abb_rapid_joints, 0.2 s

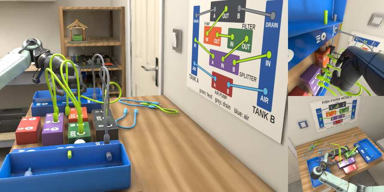R joints -46 24 90 -70 -105 -8, 561 187 116, -2 -90 -44, 100 2 -9, 6, tips 23 38 128, 24 74 130, 8 53 89, -13 48 80. Torso joints 699. Base. Camera 584 -833 371, 22 94 -25, 97 -22 0
MoveAbsJ [-46.4,24.1,90.3,-70.4,-105.1,-8.0], vmax, fine, tool0;
g_MoveTo 6.1;
Set_thumb [22.5,38.0,128.4];
Set_index [24.0,73.7,130.3];
Set_middle [8.1,52.7,89.4];
Set_ring [-13.4,48.5,79.6];
Set_torso [699.2];
Set_base [0.0,0.0,0.0];

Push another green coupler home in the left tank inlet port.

MoveAbsJ [-45.7,27.5,82.2,-74.5,-108.5,-1.8], vmax, fine, tool0;
g_MoveTo 6.2;
Set_thumb [22.7,38.1,128.4];
Set_index [23.7,74.6,130.6];
Set_middle [8.1,52.4,89.4];
Set_ring [-13.4,48.5,79.7];
Set_base [0.2,0.0,0.0];
